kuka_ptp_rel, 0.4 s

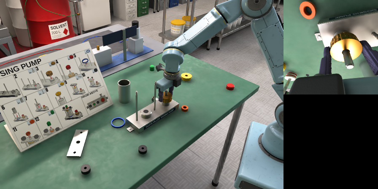R joints 29 36 42 109 -47 55 -147, 536 9 72, 0 0 -100, 30 95 0, 54. Torso joints 516. Base. Camera 241 816 693, 38 -71 -59, -88 -48 0

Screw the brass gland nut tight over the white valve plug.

PTP_REL {A1 -7.74, A2 -4.42, A3 -9.66, A4 3.11, A5 9.43, A6 -5.18, A7 41.27}
GRIP(44.6)
